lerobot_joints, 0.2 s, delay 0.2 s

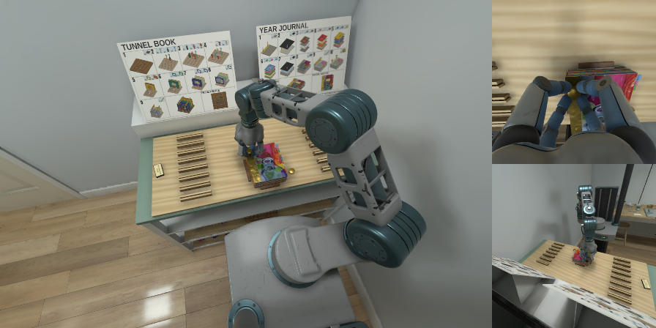R joints 90 -118 43 78 0 59 163, 473 57 83, 0 0 -100, -70 -71 0, 20, tips 0 -19 157, 20 0 157, 0 20 158, -19 0 158. Torso joints 580. Base. Head -10 58. Camera 8 151 738, 52 -9 -85, -17 -99 0
{"j1.pos": 89.6, "j2.pos": -118.0, "j3.pos": 42.5, "j4.pos": 78.3, "j5.pos": 0.0, "j6.pos": 59.1, "j7.pos": 163.1, "grip.pos": 12, "thumb_x.pos": 0.0, "thumb_y.pos": -19.0, "thumb_z.pos": 156.8, "index_x.pos": 19.5, "index_y.pos": 0.0, "index_z.pos": 157.4, "middle_x.pos": 0.0, "middle_y.pos": 20.0, "middle_z.pos": 157.5, "ring_x.pos": -19.3, "ring_y.pos": 0.0, "ring_z.pos": 157.7, "t1.pos": 580.4, "forward.pos": 0.0, "left.pos": 0.0, "turn_left.pos": 0.0, "pan.pos": -9.9, "tilt.pos": 58.1}

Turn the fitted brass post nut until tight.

{"j1.pos": 87.9, "j2.pos": -116.5, "j3.pos": 41.4, "j4.pos": 80.0, "j5.pos": -0.1, "j6.pos": 58.5, "j7.pos": 125.6, "grip.pos": 18, "thumb_x.pos": 0.0, "thumb_y.pos": -23.6, "thumb_z.pos": 157.4, "index_x.pos": 24.3, "index_y.pos": 0.0, "index_z.pos": 157.7, "middle_x.pos": 0.0, "middle_y.pos": 25.1, "middle_z.pos": 158.0, "ring_x.pos": -24.4, "ring_y.pos": 0.0, "ring_z.pos": 158.1, "t1.pos": 580.5, "forward.pos": 0.0, "left.pos": 0.0, "turn_left.pos": 0.0, "pan.pos": -9.9, "tilt.pos": 58.1}
